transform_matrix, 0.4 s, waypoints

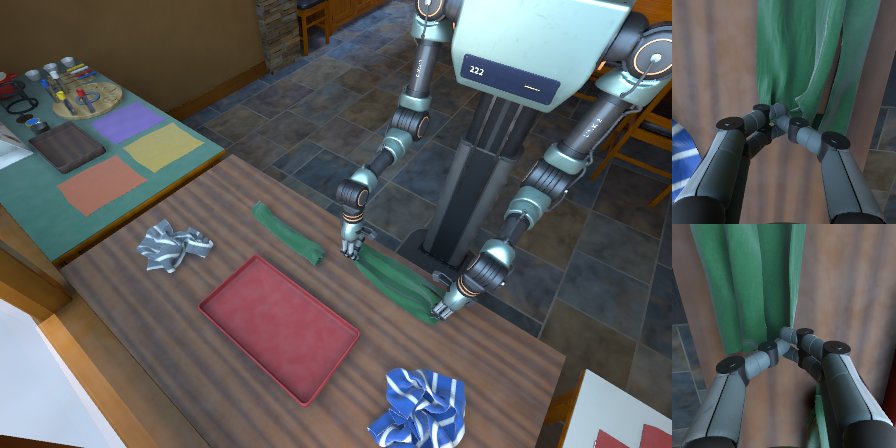R 495 -167 820, 14 17 -98, 99 -1 14, 0, tips 0 -2 142, 12 3 144, -12 5 145. L 501 137 817, 13 -20 -97, -99 1 -13, 0, tips 0 0 142, 12 -4 145, -12 -2 145. Base. Camera 998 148 1724, -49 -38 -78, -61 79 0
right matrix: -0.016 0.990 0.137 0.495 0.985 -0.008 0.172 -0.167 0.171 0.138 -0.976 0.820; gripper: 0.000; thumb: 0.000 -0.002 0.142; index: 0.012 0.003 0.144; middle: -0.012 0.005 0.145
left matrix: -0.036 -0.991 0.126 0.501 -0.979 0.010 -0.202 0.137 0.199 -0.131 -0.971 0.817; gripper: 0.000; thumb: 0.000 0.000 0.142; index: 0.012 -0.004 0.145; middle: -0.012 -0.002 0.145
base: 0.000 0.000 0.000

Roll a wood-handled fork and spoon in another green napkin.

right thumb: 0.000 0.001 0.141; index: 0.012 0.001 0.144; middle: -0.012 0.000 0.143
left matrix: -0.039 -0.991 0.131 0.500 -0.978 0.010 -0.209 0.137 0.205 -0.137 -0.969 0.821; thumb: 0.000 -0.012 0.135; index: 0.012 0.008 0.140; middle: -0.012 0.009 0.139
